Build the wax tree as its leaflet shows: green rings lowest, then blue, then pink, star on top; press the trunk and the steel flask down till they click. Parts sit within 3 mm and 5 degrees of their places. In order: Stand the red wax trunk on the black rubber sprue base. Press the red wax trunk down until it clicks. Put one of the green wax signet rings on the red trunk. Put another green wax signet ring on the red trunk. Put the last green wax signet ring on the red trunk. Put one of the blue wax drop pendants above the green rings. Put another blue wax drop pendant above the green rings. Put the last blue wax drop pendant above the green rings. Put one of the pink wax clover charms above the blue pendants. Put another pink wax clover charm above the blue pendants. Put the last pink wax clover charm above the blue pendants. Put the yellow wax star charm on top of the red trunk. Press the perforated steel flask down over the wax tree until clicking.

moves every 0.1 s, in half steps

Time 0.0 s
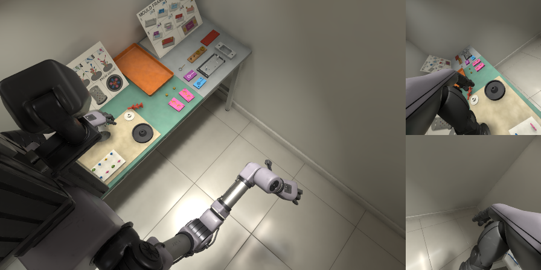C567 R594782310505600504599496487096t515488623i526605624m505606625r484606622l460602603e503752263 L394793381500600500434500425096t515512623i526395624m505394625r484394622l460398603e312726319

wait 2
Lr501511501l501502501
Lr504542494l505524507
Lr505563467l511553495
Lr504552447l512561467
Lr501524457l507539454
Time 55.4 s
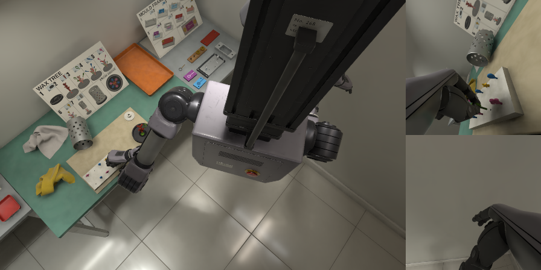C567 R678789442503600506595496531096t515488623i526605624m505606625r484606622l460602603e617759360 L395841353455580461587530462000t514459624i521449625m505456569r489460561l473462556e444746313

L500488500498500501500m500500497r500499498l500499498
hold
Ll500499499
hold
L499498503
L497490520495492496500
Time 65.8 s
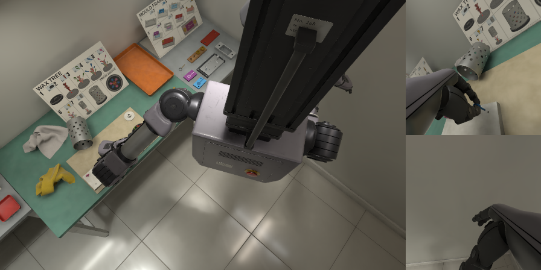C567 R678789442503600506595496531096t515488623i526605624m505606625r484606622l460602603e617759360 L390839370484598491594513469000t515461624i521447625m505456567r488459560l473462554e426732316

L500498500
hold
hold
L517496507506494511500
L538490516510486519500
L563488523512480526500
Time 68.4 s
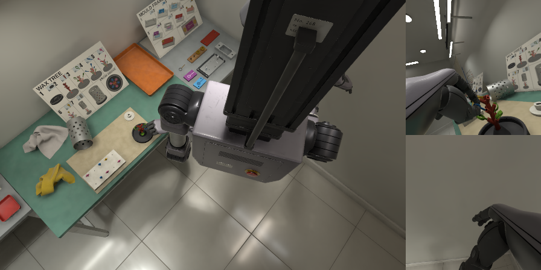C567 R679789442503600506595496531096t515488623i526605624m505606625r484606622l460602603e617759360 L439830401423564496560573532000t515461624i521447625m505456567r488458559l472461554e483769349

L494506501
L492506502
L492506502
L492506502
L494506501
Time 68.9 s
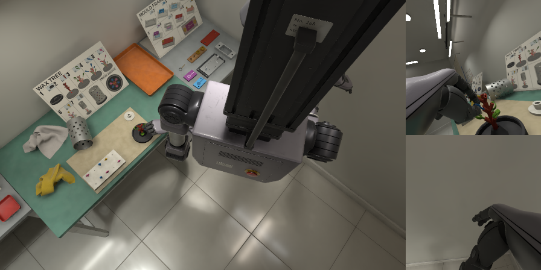C567 R679789442503600506595496531096t515488623i526605624m505606625r484606622l460602603e617759360 L437832402423564496560573532000t515461624i521447625m505456567r488458559l472461554e483770350

L496504500
L497504499
hold
hold
hold
L500502500501500506500
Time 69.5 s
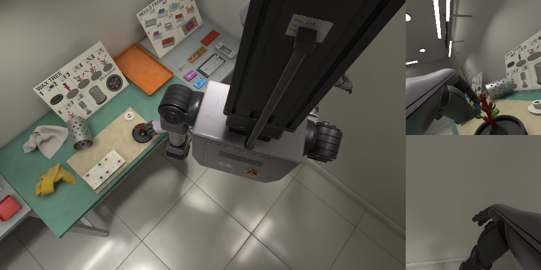C567 R679789442503600506595496531096t515488623i526605624m505606625r484606622l460602603e617759360 L437832402423564496560573532000t515461624i521447625m505456567r488458559l472461554e482770350

L502504499503500510500t502496499i500504499
L503504501502500508500t501499500i500501500
Lt500501500i500500499
Li500500499
Lt500501500i500499500
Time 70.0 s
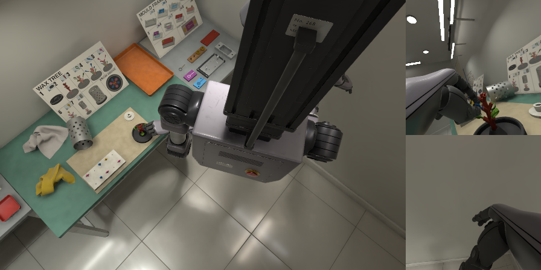C567 R678789442503600506595496531096t515488623i526605624m505606625r484606622l460602603e617759360 L437833402420560497556576533000t515462624i521445625m505456567r488458559l472461554e484770353

Lt500501500i500499500
Lt500502500i500498500
hold
L502498499i500499500
L510492497t500501500i500499500m500500503r500501503l500501503
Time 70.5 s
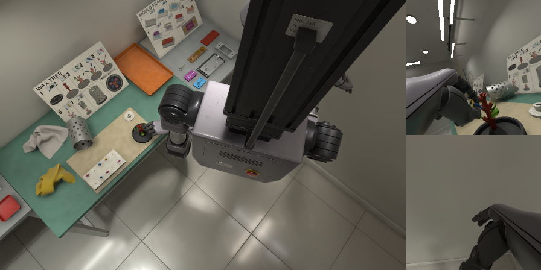C567 R678789442503600506595496531096t515488623i526605624m505606625r484606622l460602603e617759360 L437833402420560497556576533000t515464624i521443625m505456567r488458559l472461554e484770353

L519484497t500501500m500500505r500501505l500501504
L522482495m500500506r500501505l500501504
L519484494495500498500i500499500r500501504l500501503
L506488481485500492500m500500503
L491492466475500488500t500503500i500497501
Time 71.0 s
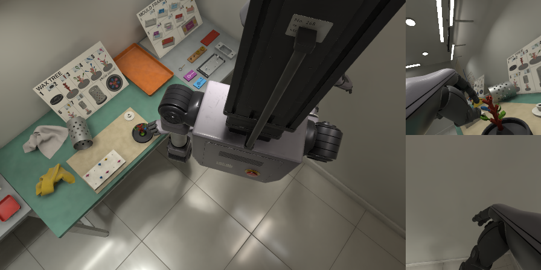C567 R679789442503600506595496531096t515488623i526605624m505606625r484606622l460602603e617759360 L441829399422562494558576529001t515465624i521442625m505456573r489460565l473462559e485769347

L467496452471502488500i500497501l500500501
L448500446470502487500
L427504446473504483500
L413504449474506482500
L405502447473508483500
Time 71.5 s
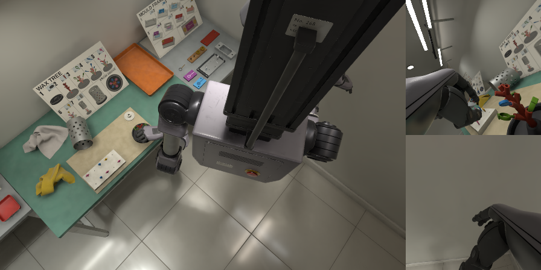C567 R679789442503600506595496531096t515488623i526605624m505606625r484606622l460602603e617759360 L427829386431569480569572508005t514468624i522439626m505456574r489460566l473462560e472766333

L409500449475508484500
L410500447475510484500
L410502447474510485500
L407508446472508486500
L409512449472508486500
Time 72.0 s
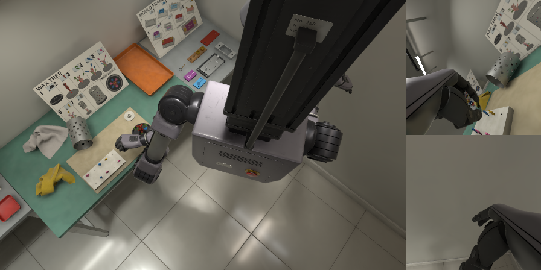C567 R678789442503600506595496531096t515488623i526605624m505606625r484606622l460602603e617759360 L403830371439572468578560486005t514468624i522439626m505456574r489460566l473462560e453757323

L408518452469510485500
L413522456469510485500
L423522462471510484500
L433518464474510485500
L452514471479510486500
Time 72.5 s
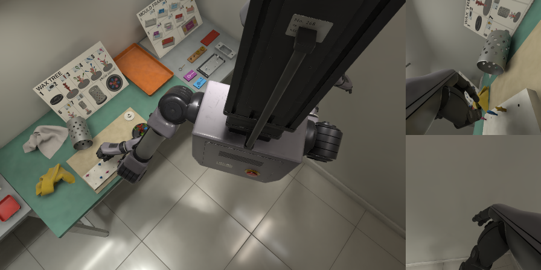C567 R678789442503600506595496531096t515488623i526605624m505606625r484606622l460602603e617759360 L382835360445570454583543465005t514468624i522439626m505456574r489460566l473462560e441749322

L467512477482510487500
L482508487489506492500
hold
hold
L503498501500500500500
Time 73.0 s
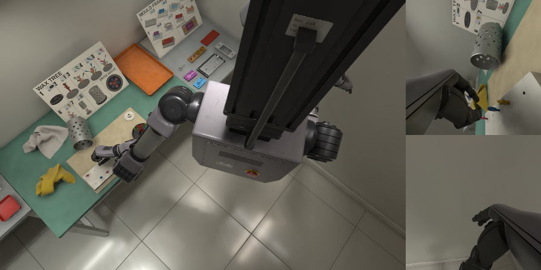C567 R679789442503600506595496531096t515488623i526605624m505606625r484606622l460602603e617759360 L377837356447569450584534458005t514468624i522439626m505456574r489460566l473462560e438747322

hold
L500500500
hold
L500508500
L500516500
L500526500
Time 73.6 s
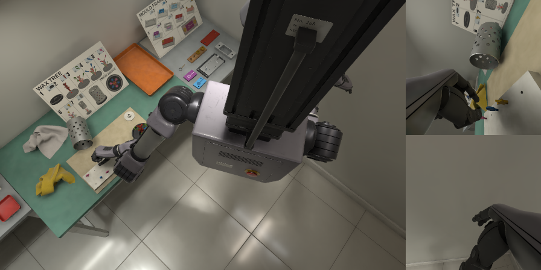C567 R678789442503600506595496531096t515488623i526605624m505606625r484606622l460602603e617759360 L377839356447569450584534458005t514468624i522439626m505456574r489460566l473462560e439749323

L500530500
L500528500
L500520500
L500514500
L500508500
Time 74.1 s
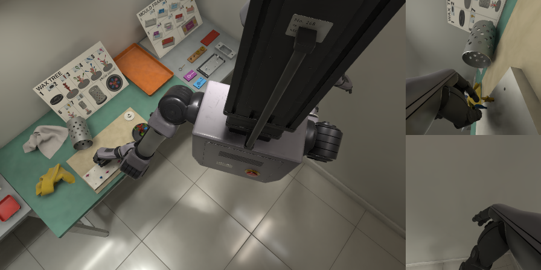C567 R678789442503600506595496531096t515488623i526605624m505606625r484606622l460602603e617759360 L377845356447568450584534458005t514468624i522439626m505456574r489460566l473462560e443753327

L500504500
hold
hold
Lt501498500i500503500
Lt500495500i499506500
hold
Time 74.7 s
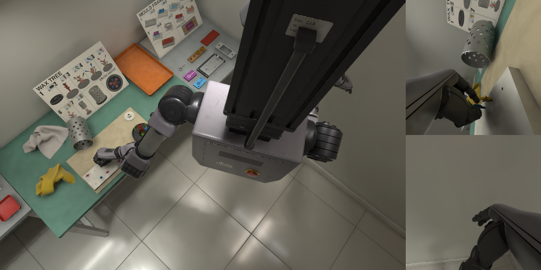C567 R678789442503600506595496531096t515488623i526605624m505606625r484606622l460602603e617759360 L377845356447569450584534458000t515465624i521443626m505456574r489460566l473462560e443753328

Lt500495500i499507499
Lt500496500i499506499
Lt500496500
Lt501497499i500503499
Lt501495498i499506498m500500497r500500498l500500498
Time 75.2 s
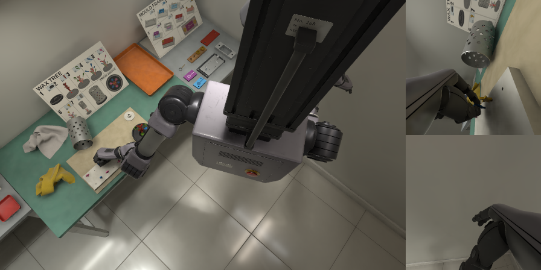C567 R679789442503600506595496531096t515488623i526605624m505606625r484606622l460602603e617759360 L377845356447569450584534458000t514462625i521447626m505456574r489460566l473462560e443753328

Lr500500497
L500494500t501493498i499507498m500500497l500500497
L502488499m500500497r500500497
L500484500m500500497r500500497l500500498
L501480502
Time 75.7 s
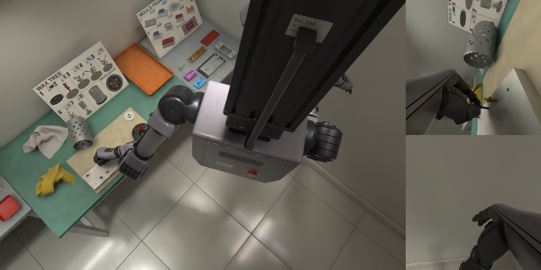C567 R678789442503600506595496531096t515488623i526605624m505606625r484606622l460602603e617759360 L377843356447569450584534458000t514462624i521448626m505456569r489460561l473462556e442752326

L500478500m500500497r500499498l500499498
L499480498
L500488500
hold
L501500502
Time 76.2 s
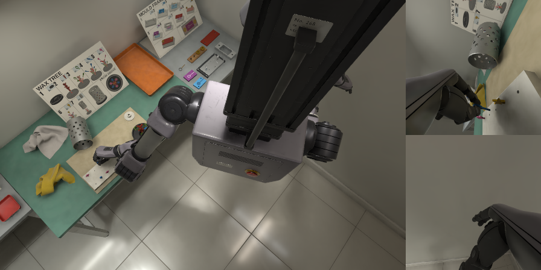C567 R679789442503600506595496531096t515488623i526605624m505606625r484606622l460602603e617759360 L377839356447569450584534458000t514462624i521448626m505456566r488459560l473462554e440749323

hold
L501498502497500499500
L507486512492500498500
L514472526486500496500
L526462543484504495500
L538460557480508493500
